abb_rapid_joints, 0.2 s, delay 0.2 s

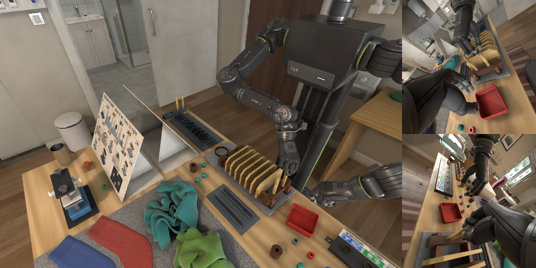R joints 60 8 -91 100 33 -58 44, 383 166 144, 6 5 -100, 56 82 7, 4, tips 12 31 104, 20 47 105, 5 47 105, -8 37 47, -17 33 46. L joints 85 78 -115 106 114 -34 -55, 404 308 143, 0 -1 -100, -47 88 -1, 25, tips 13 -21 105, 20 -57 106, 6 -58 105, -9 -34 55, -18 -32 50. Torso joints 816. Base. Camera 917 368 734, -46 -61 -65, -79 61 -2
T_ROB_R: MoveAbsJ [60.3,7.9,-91.4,99.7,32.9,-58.2,44.5], vmax, fine, tool0;
T_ROB_R: g_MoveTo 3.5;
T_ROB_R: Set_thumb [12.0,30.9,104.0];
T_ROB_R: Set_index [19.9,47.3,105.5];
T_ROB_R: Set_middle [5.1,46.7,105.1];
T_ROB_R: Set_ring [-8.2,36.6,47.3];
T_ROB_R: Set_little [-17.3,32.8,46.1];
T_ROB_L: MoveAbsJ [85.0,77.9,-115.0,106.0,114.5,-34.3,-54.8], vmax, fine, tool0;
T_ROB_L: g_MoveTo 24.6;
T_ROB_L: Set_thumb [12.8,-20.6,104.7];
T_ROB_L: Set_index [19.6,-57.4,105.8];
T_ROB_L: Set_middle [5.6,-58.2,105.2];
T_ROB_L: Set_ring [-8.7,-33.8,55.0];
T_ROB_L: Set_little [-18.1,-32.4,49.8];
Set_torso [816.2];
Set_base [0.0,0.0,0.0];

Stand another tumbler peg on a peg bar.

T_ROB_R: MoveAbsJ [60.8,7.8,-91.1,99.9,33.6,-58.9,44.4], vmax, fine, tool0;
T_ROB_R: g_MoveTo 6.9;
T_ROB_R: Set_thumb [11.9,29.0,104.2];
T_ROB_R: Set_index [20.0,49.8,105.8];
T_ROB_R: Set_middle [5.2,49.3,105.4];
T_ROB_R: Set_ring [-8.3,36.6,47.0];
T_ROB_R: Set_little [-17.3,33.8,46.1];
T_ROB_L: g_MoveTo 24.8;
T_ROB_L: Set_thumb [12.1,-21.0,104.7];
T_ROB_L: Set_index [19.5,-57.4,105.8];
T_ROB_L: Set_ring [-8.8,-33.7,54.4];
T_ROB_L: Set_little [-17.8,-32.4,49.8];
Set_base [0.0,0.2,0.0];
